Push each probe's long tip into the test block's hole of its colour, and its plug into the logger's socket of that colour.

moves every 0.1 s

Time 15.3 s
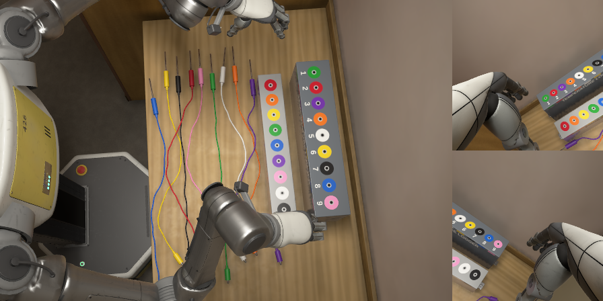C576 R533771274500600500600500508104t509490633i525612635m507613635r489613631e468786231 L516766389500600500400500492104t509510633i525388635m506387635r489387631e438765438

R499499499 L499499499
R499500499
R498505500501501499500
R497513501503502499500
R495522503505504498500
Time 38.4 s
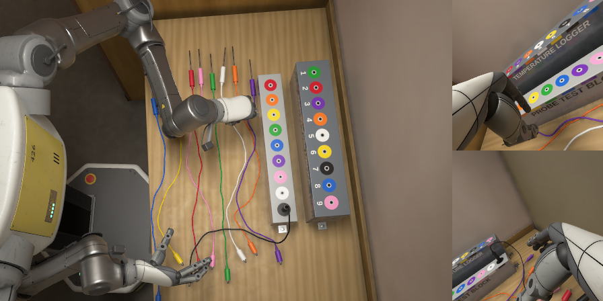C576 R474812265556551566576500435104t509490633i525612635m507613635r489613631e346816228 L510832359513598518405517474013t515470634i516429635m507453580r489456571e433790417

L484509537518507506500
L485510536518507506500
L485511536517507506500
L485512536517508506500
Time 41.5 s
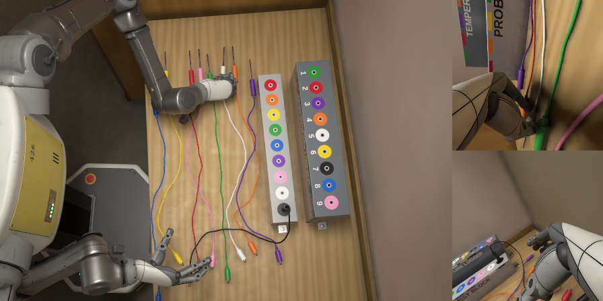C576 R474812265556551566576500435104t509490633i525612635m507613635r489613631e346815228 L495862399506569572400500508008t516466635i517431635m507453580r489456571e423783428

Lt501493499
Lt501492499i500505500
Lt502492499i501505500
Lt501493498i501505499
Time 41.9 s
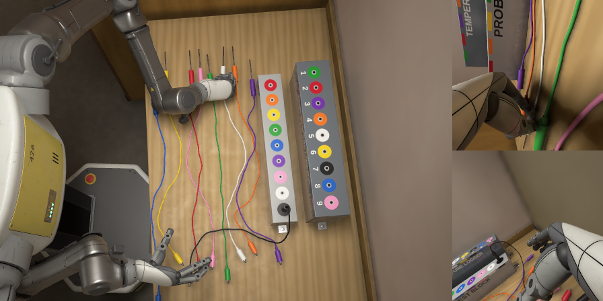C576 R474812265556551566576500435104t509490633i525612635m507613635r489613631e346815228 L495862399506569572400500508004t516464635i517435636m507453580r489456571e423783428

Lt502482494i503515495m500500497r500500498
Lt503473489i504524489r500500497
Lt503470487i505527487m500500496r500500497
Lt503470487i505528487m500500497r500500497
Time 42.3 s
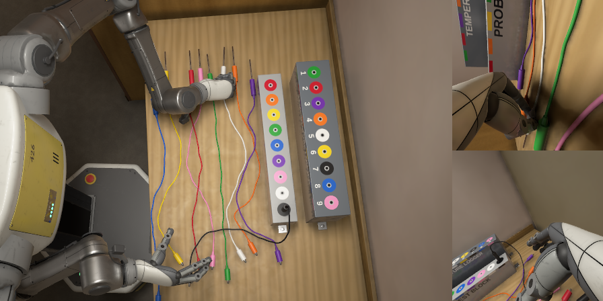C576 R474812265556551566576500435104t509490633i525612635m507613635r489613631e346815228 L495862399506569572400500508001t517461635i517437635m507452577r489456568e423783428

L499496499t503470487m500500497r500500497
L499492499t503470487m500500497r500500497
L499486499t503474489i503524489m500500497r500499497
L499482500t502482494i501517494m500500497r500499497e503490506
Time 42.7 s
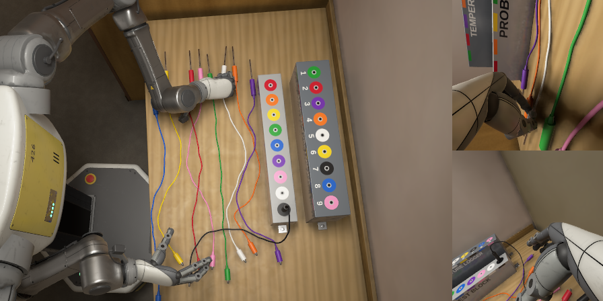C576 R474812265556551566576500435104t509490633i525612635m507613635r489613631e346815228 L495858399506570572400500508000t517461635i519436636m507452573r489456564e423782429

L499477499t501486495i500513495m500500497r500499497
L499476499t502486495i500514495m500500497r500499497
L499482499t502486495m500500497
Lt502485495m500499497r500499499
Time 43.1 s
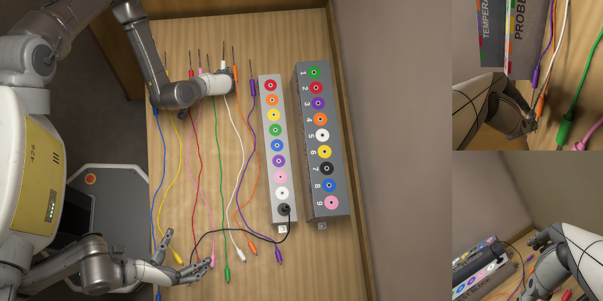C576 R474812265556551566576500435104t509490633i525612635m507613635r489613631e346815228 L495851399506570571400500508002t516462635i517436635m507452569r489455561e423778432

hold
hold
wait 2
L500499498
hold
